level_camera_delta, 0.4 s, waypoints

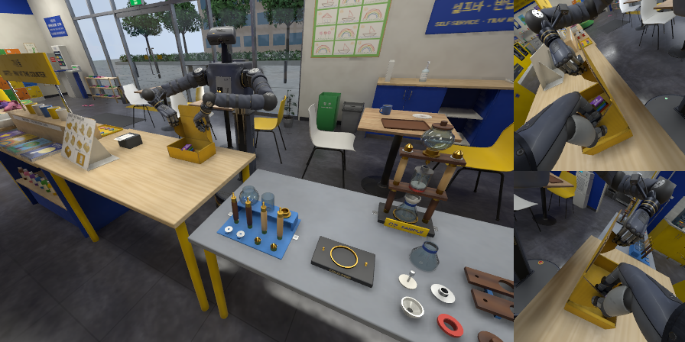R -536 421 1334, 11 97 21, 89 0 -45, 0, tips 16 40 124, 22 52 126, 5 51 123, -13 47 121, -27 49 110. L -318 421 1226, 10 97 21, 90 0 -44, 0, tips 15 -39 123, 19 -53 125, 5 -49 123, -13 -47 122, -28 -50 110. Base. Camera 1394, -2 51 86, 100 4 0

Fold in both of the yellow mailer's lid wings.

R500515473512481487500t504531484i497479490m500495498r501496498l500500500 L478515485518519497500t502472486i501519491m500507497r500499500l500499500 B500500501
